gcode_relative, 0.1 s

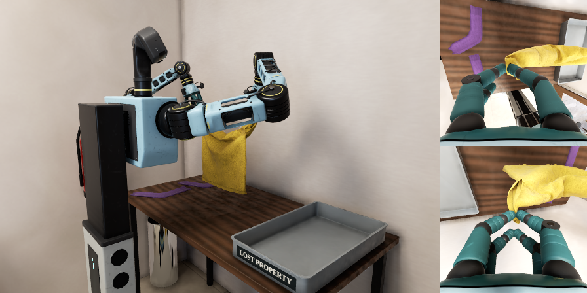R 490 -160 463, 22 26 -94, -3 97 26, 0, tips 18 -4 131, 19 11 132, -19 6 132, -19 -5 132. L 453 227 462, 22 -26 -94, -3 -97 26, 0, tips 19 -3 129, 19 -18 131, -19 -40 131, -19 37 131. Base. Camera -434 -1013 562, 63 75 -18, 77 -64 0

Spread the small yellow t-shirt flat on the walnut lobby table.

T1 G91 G1 X-0.1 Y-1.8 Z-0.4
T2 G91 G1 X0.0 Y1.9 Z0.2 A0.0 B0.0 C0.0 S0.5
